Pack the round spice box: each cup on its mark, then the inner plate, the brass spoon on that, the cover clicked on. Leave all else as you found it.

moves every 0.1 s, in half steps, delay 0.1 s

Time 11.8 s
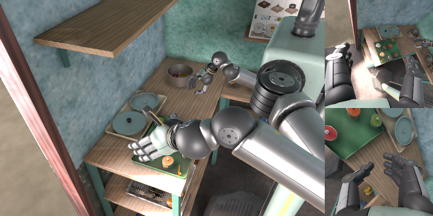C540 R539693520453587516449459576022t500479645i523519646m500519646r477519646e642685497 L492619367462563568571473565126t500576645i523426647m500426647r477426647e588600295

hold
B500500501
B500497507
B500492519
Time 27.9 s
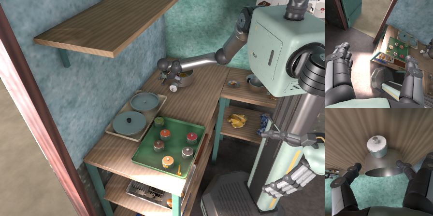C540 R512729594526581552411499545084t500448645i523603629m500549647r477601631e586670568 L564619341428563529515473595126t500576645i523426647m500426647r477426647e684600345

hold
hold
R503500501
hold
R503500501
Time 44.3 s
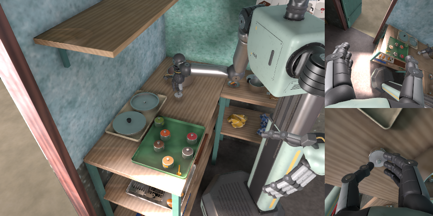C540 R520732571499600505476495597022t500479645i523519646m500519647r477519646e600683543 L564619341428563529515473595126t500576645i523426647m500426647r477426647e684600345

R501508502
R501508502
R501508502
R501510502
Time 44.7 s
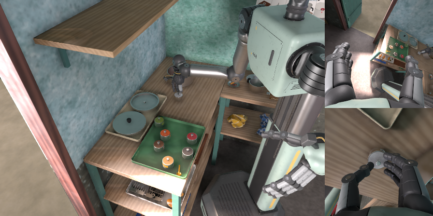C540 R520734571499600505476495597022t500479645i523519646m500519647r477519646e599684541 L564619341428563529515473595126t500576645i523426647m500426647r477426647e684600345

R501510502
R503510501
R503510501
R501510502
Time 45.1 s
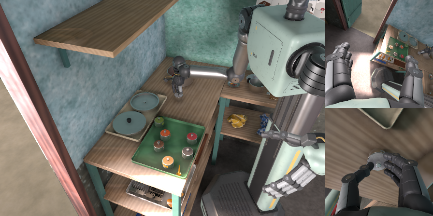C540 R520736571499600505476495597022t500479645i523519646m500519647r477519646e599684539 L564619341428563529515473595126t500576645i523426647m500426647r477426647e684600345

R501500502
hold
R501500502
hold
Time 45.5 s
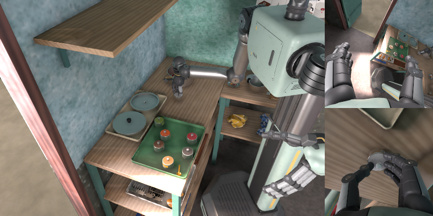C540 R520737571499600505476495597022t500479645i523519646m500519647r477519646e598684539 L564619341428563529515473595126t500576645i523426647m500426647r477426647e684600345

hold
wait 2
R501498502t500503500i500496500m500496500r500496500
Rt500504500i500495500m500495500r500495500
Rt500505500m500495500
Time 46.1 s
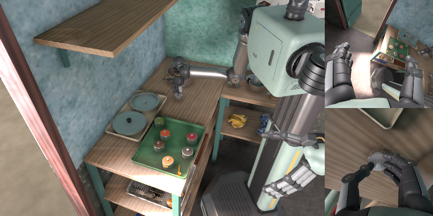C540 R520736571499600505476495597020t500480645i523518647m500518647r477518647e599684539 L564619341428563529515473595126t500576645i523426647m500426647r477426647e684600345

R503502501t500504500i500495500m500495500r500495500
Rt500504500i500495500m500495500r500495500
Rt500504500
R501500502t500501500i500500499m500499500r500500499
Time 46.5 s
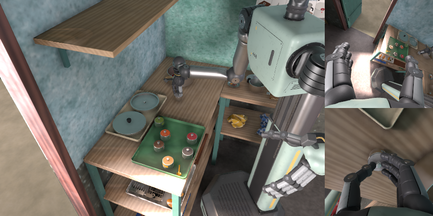C540 R520737571499600505476495597011t500485645i523512647m500513647r477512647e599684539 L564619341428563529515473595126t500576645i523426647m500426647r477426647e684600345

Rt500503498i500500499m500497498r500500499
Rt500506497i500498499m500496498r500498499
Rm500495498
R501500502501502502500t500506498
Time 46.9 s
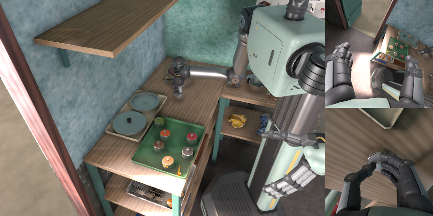C540 R520737571499600505476495597010t500486644i523511646m500513647r477511646e599684539 L564619341428563529515473595126t500576645i523426647m500426647r477426647e684600345

hold
R503498501500500500500
R501496502m500494498
R501484502i500499500r500499500
